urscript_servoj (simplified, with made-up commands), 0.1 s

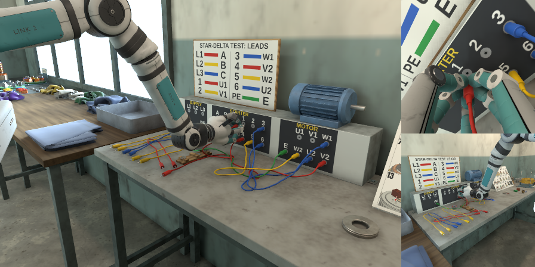R joints -13 68 85 -9 -60 -160, 842 209 99, 94 35 -7, -16 24 -96, 7, tips 0 -12 143, 12 -3 145, 7 9 143, -6 8 143, -10 -3 145. Torso joints 701. Camera 290 -667 403, 40 86 -31, 91 -42 -1
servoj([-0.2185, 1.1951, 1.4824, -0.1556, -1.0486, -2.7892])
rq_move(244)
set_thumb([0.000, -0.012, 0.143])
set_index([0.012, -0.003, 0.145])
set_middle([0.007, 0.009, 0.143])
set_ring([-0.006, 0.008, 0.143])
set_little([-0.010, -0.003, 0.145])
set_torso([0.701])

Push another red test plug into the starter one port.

servoj([-0.2196, 1.2021, 1.4636, -0.1550, -1.0367, -2.7875])
rq_move(255)
set_thumb([0.001, 0.004, 0.132])
set_index([-0.026, 0.002, 0.111])
set_middle([0.000, -0.010, 0.130])
set_ring([-0.002, -0.007, 0.134])
set_little([0.026, 0.007, 0.110])
